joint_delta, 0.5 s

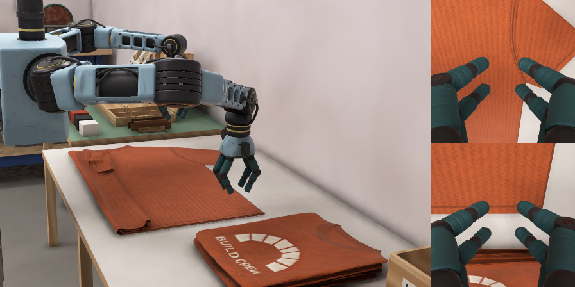R joints 102 47 -115 94 97 -74 45, 506 -231 79, 0 0 -100, 100 0 0, 30, tips 19 -23 131, 19 23 131, -19 23 131, -19 -23 131. L joints 101 53 -100 94 -84 87 40, 512 265 150, 0 0 -100, 100 0 0, 32, tips 19 24 131, 19 -24 131, -19 -24 131, -19 24 131. Torso joints 665. Base. Camera -106 -1505 599, 38 88 -28, 92 -39 3

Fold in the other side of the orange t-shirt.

R503505500509498500505500t500500500i500500500m500500500r500501500 L502506501510499501504499t500500500i500500500m500500500r500500500 B546500500
